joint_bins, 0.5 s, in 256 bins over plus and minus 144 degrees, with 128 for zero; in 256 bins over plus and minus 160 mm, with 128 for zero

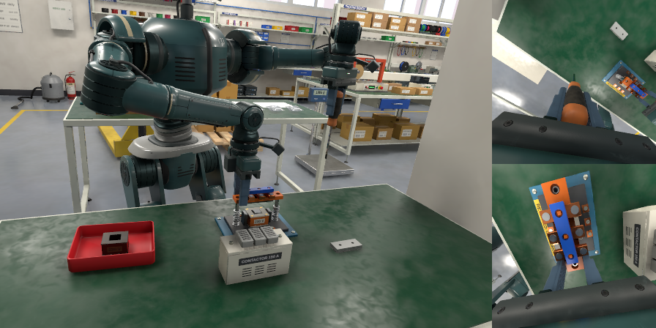R joints 82 26 -100 106 -101 79 12, 398 -60 96, 0 0 -100, 94 -34 0, 30. L joints 95 57 -78 111 -82 104 58, 417 256 299, 0 0 -100, 6 -100 0, 29. Torso joints 457. Base. Camera 960 -567 470, -69 63 -35, 65 75 8

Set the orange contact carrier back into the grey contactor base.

127 128 127 127 127 127 128 1 128 128 128 128 128 128 128 2 128 128 128 128
